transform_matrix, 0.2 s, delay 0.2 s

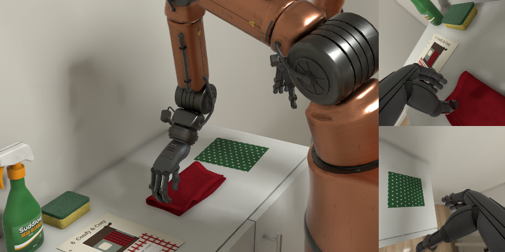R 455 67 200, 0 0 -100, 100 0 0, 81, tips 13 -10 103, 18 89 104, 3 90 105, -11 90 102. L 364 369 45, 6 -9 -99, 60 -79 11, 34, tips 12 -16 104, 18 -63 105, 3 -63 105, -11 -63 102. Camera -807 615 726, 89 -22 -40, -25 -97 0
right matrix: 0.002 1.000 -0.001 0.455 1.000 -0.002 0.000 0.067 0.000 -0.001 -1.000 0.200; gripper: 0.081; thumb: 0.013 -0.010 0.103; index: 0.018 0.089 0.104; middle: 0.003 0.090 0.105; ring: -0.011 0.090 0.102
left matrix: 0.799 0.598 0.061 0.364 0.601 -0.794 -0.091 0.369 -0.006 0.109 -0.994 0.045; gripper: 0.034; thumb: 0.012 -0.016 0.104; index: 0.018 -0.063 0.105; middle: 0.003 -0.063 0.105; ring: -0.011 -0.063 0.102

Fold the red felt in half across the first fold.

right matrix: 0.002 1.000 0.000 0.455 1.000 -0.002 0.000 0.067 0.000 0.000 -1.000 0.200
left matrix: 0.772 0.630 0.076 0.363 0.635 -0.765 -0.104 0.369 -0.007 0.129 -0.992 0.038
